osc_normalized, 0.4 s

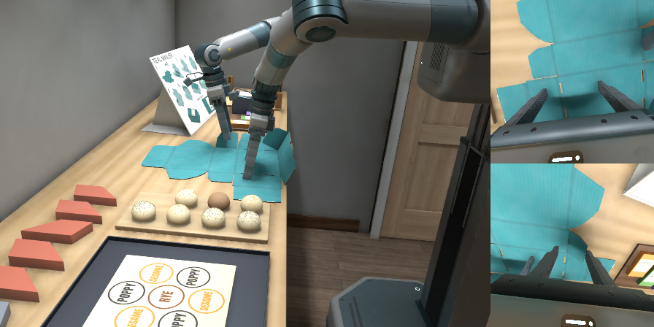R 698 -113 53, -27 -3 -96, 3 -100 2, 68. L 617 77 16, 14 0 -99, 1 -100 0, 128. Base. Camera 581 1233 489, 4 -93 -37, -100 -6 5

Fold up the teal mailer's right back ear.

[-0.014, 0.227, -0.041, 0.020, -0.205, -0.010, 0.29, 0.001, 0.002, -0.001, 0.000, 0.000, 0.000, -1.00, -0.001, 0.001, 0.002]
